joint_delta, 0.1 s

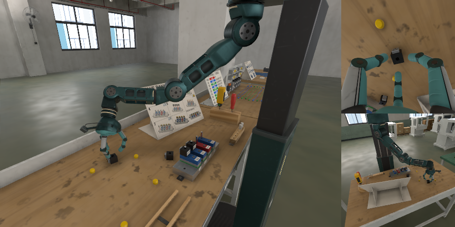R joints -48 42 51 39 -85 102, 390 443 57, 0 0 -100, 57 -82 0, 53, tips 0 -35 152, 30 18 152, -30 17 153. Torso joints 750. Base. Camera -230 731 493, 63 -68 -38, -73 -68 1

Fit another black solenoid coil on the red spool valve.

R500503478501512487500t500500500i500500500m500500500
